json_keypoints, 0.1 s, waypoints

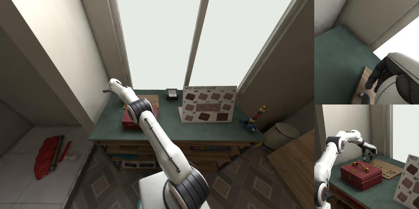R 890 178 28, -2 -13 -99, 95 -32 2, 4, tips 25 48 154, 25 85 157, 9 62 105, -14 57 93, -30 56 84. Base. Camera 23 133 708, 70 -22 -68, -30 -95 0
{"arm": {"points": [892.2, 193.6, 147.3, 878.0, 182.0, 28.1, 901.2, 174.3, 28.6], "thumb": [24.6, 47.8, 154.3], "index": [25.4, 85.4, 157.0], "middle": [8.8, 61.7, 105.0], "ring": [-13.9, 57.2, 93.5], "little": [-30.0, 55.6, 84.4]}, "base": [0.0, 0.0, 0.000]}

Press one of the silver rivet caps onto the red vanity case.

{"arm": {"points": [891.7, 195.7, 136.7, 877.7, 181.9, 17.6, 901.2, 174.2, 18.3], "thumb": [24.6, 47.9, 153.9], "index": [25.4, 85.4, 156.9], "middle": [8.7, 62.3, 105.6], "ring": [-14.1, 57.0, 93.6], "little": [-29.9, 55.1, 84.6]}}
